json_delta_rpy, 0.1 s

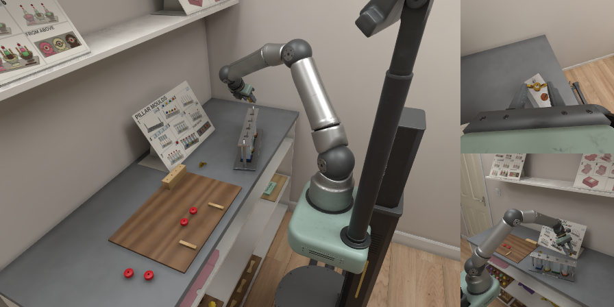R 513 -404 1033, -18 -63 -75, -97 25 3, 41. Camera -30 874 1671, 38 -73 -57, -90 -43 -5

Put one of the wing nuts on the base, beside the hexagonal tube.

{"arm": {"position": {"x": 0.0, "y": -8.8, "z": -3.9}, "rotation": {"roll": -0.5, "pitch": -0.1, "yaw": 0.0}, "grip": 0.01}}
